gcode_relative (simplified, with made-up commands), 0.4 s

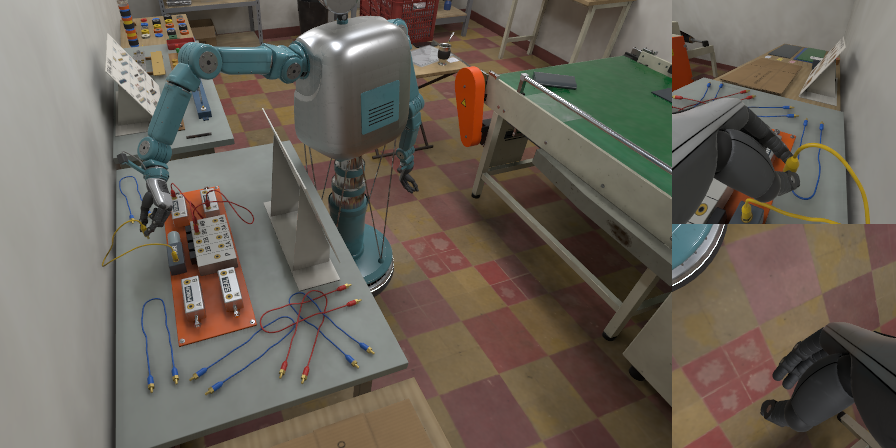R -21 -416 443, -68 -22 -70, 73 -11 -67, 25, tips 15 27 124, 21 67 125, 4 67 126. L -156 848 989, -21 70 -68, 96 29 1, 1, tips 10 -35 124, 16 -57 125, 7 -45 63. Base. Camera -1139 1018 1795, 57 -48 -67, -63 -78 2

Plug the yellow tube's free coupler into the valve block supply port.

T1 G91 G1 X0.0 Y0.0 Z0.0 A0.0 B0.0 C0.0 S25.3
T2 G91 G1 X-64.9 Y-48.4 Z-16.2 A0.6 B0.1 C-0.3 S0.0
T2 M100 (thumb) 1.1 1.9 0.3
